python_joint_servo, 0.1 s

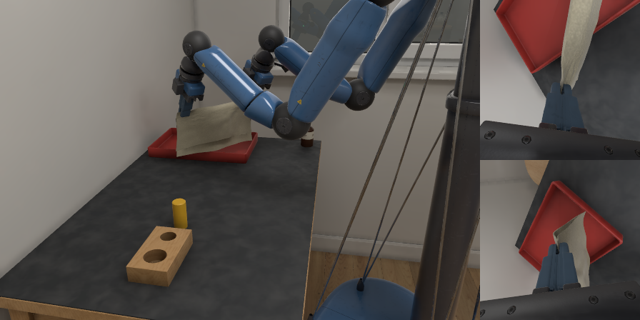R joints -37 21 108 -23 -110 -43, 527 20 190, 45 -12 -88, -82 33 -46, 3. L joints 7 22 106 11 -105 67, 613 235 187, 41 -14 -90, -83 34 -44, 3. Torso joints 677. Base. Camera -223 1117 531, 54 -75 -39, -82 -58 -2
right.servo_j([-0.651, 0.370, 1.885, -0.407, -1.917, -0.756])
right.gripper.move(0.003)
left.servo_j([0.116, 0.391, 1.854, 0.198, -1.828, 1.164])
left.gripper.move(0.003)
torso.move(0.677)
base.move(0.000, 0.000, 0.000)

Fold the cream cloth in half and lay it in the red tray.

right.servo_j([-0.624, 0.385, 1.858, -0.445, -1.925, -0.657])
right.gripper.move(0.001)
left.servo_j([0.059, 0.460, 1.724, 0.213, -1.730, 1.082])
left.gripper.move(0.005)
